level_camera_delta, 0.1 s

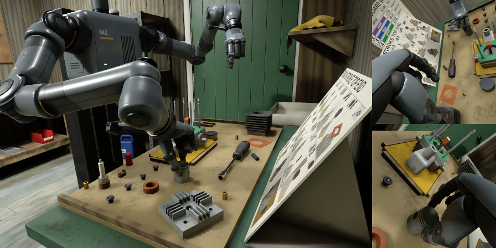R -21 244 518, 22 97 8, 35 -15 92, 20, tips 16 21 124, 26 71 125, 6 44 68, -13 40 59. L 174 17 889, 0 100 0, -1 0 100, 30, tips 17 -14 124, 26 -78 125, 6 -43 74, -13 -40 66. Base. Camera 301, -1 26 96, 100 5 0

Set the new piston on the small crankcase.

R500497501500500500485t503516497i499484496m500500497r500500499 L500500500500500500501t500500500i500500500m500500500r500499500 B500500500
